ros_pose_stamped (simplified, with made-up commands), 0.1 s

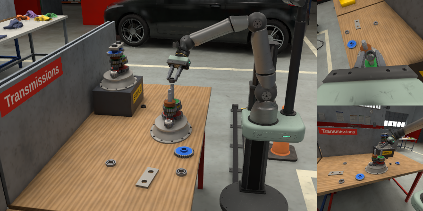R 207 -484 277, 71 -26 -65, -35 -94 0, 31. Camera 1920 -252 863, -91 -16 -39, -17 99 -2
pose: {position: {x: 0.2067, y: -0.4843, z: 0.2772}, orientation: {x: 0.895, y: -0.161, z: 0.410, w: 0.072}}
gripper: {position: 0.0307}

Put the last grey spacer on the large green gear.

pose: {position: {x: 0.2069, y: -0.4844, z: 0.2738}, orientation: {x: 0.895, y: -0.161, z: 0.409, w: 0.072}}
gripper: {position: 0.0000}
